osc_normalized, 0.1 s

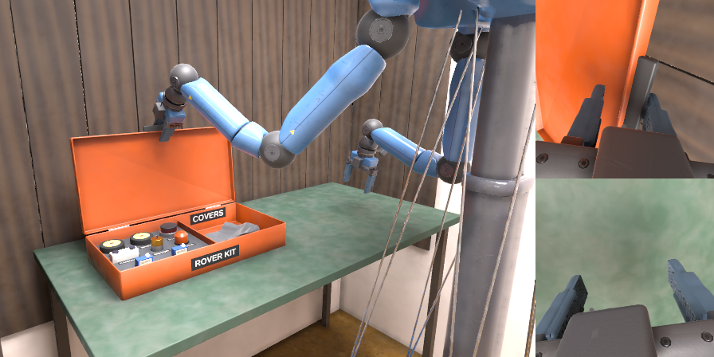R 446 -209 112, 24 0 -97, 97 0 24, 94. L 670 478 345, 71 0 -70, 70 -1 71, 45. Base. Camera -462 990 492, 75 -62 -24, -64 -77 1

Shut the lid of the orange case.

[0.000, 0.000, 0.000, 0.000, 0.000, 0.000, -1.00, -0.066, 0.000, 0.008, 0.000, 0.000, 0.000, 0.07, 0.000, 0.000, 0.000]
